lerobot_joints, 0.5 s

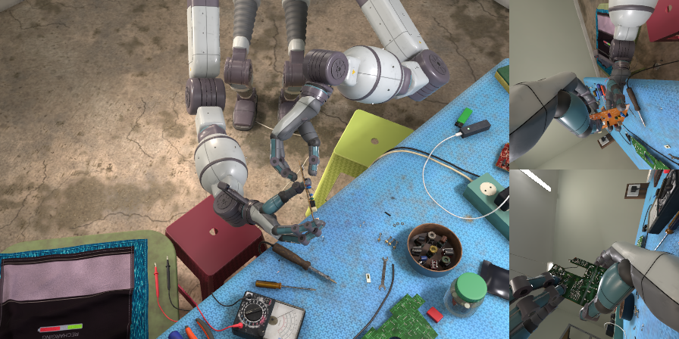R joints 89 -2 -19 55 133 -46 3, 989 133 151, -22 81 54, 98 21 8, 98, tips 21 -3 153, 30 120 155, 5 111 155. L joints 107 33 -45 106 41 -72 -52, 937 109 217, 85 30 -44, -23 95 21, 25, tips 21 -35 153, 29 -81 154, 6 -80 154. Torso joints 166. Camera 1746 44 1397, -56 -3 -83, -6 100 0
{"right_j1.pos": 88.7, "right_j2.pos": -2.0, "right_j3.pos": -19.3, "right_j4.pos": 55.1, "right_j5.pos": 132.9, "right_j6.pos": -45.6, "right_j7.pos": 2.9, "right_grip.pos": 83, "right_thumb_x.pos": 20.8, "right_thumb_y.pos": -3.4, "right_thumb_z.pos": 153.3, "right_index_x.pos": 30.1, "right_index_y.pos": 119.9, "right_index_z.pos": 154.8, "right_middle_x.pos": 5.3, "right_middle_y.pos": 110.7, "right_middle_z.pos": 154.7, "left_j1.pos": 107.5, "left_j2.pos": 33.4, "left_j3.pos": -44.8, "left_j4.pos": 105.8, "left_j5.pos": 41.4, "left_j6.pos": -71.5, "left_j7.pos": -51.7, "left_grip.pos": 21, "left_thumb_x.pos": 21.4, "left_thumb_y.pos": -34.9, "left_thumb_z.pos": 153.0, "left_index_x.pos": 29.4, "left_index_y.pos": -80.7, "left_index_z.pos": 154.5, "left_middle_x.pos": 5.6, "left_middle_y.pos": -80.5, "left_middle_z.pos": 154.4, "t1.pos": 165.7}

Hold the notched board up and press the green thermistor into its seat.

{"right_j1.pos": 88.7, "right_j2.pos": -2.0, "right_j3.pos": -19.3, "right_j4.pos": 55.2, "right_j5.pos": 132.9, "right_j6.pos": -45.6, "right_j7.pos": 2.9, "right_grip.pos": 70, "right_thumb_x.pos": 24.0, "right_thumb_y.pos": 26.9, "right_thumb_z.pos": 155.3, "right_index_x.pos": 28.3, "right_index_y.pos": 93.6, "right_index_z.pos": 156.0, "right_middle_x.pos": 6.3, "right_middle_y.pos": 105.9, "right_middle_z.pos": 154.7, "left_j1.pos": 106.6, "left_j2.pos": 33.8, "left_j3.pos": -44.6, "left_j4.pos": 106.6, "left_j5.pos": 39.9, "left_j6.pos": -69.6, "left_j7.pos": -51.7, "left_grip.pos": 8, "left_thumb_x.pos": 21.6, "left_thumb_y.pos": -41.6, "left_thumb_z.pos": 153.0, "left_index_x.pos": 30.0, "left_index_y.pos": -70.9, "left_index_z.pos": 154.6, "left_middle_x.pos": 5.6, "left_middle_y.pos": -70.7, "left_middle_z.pos": 154.5, "t1.pos": 165.7}
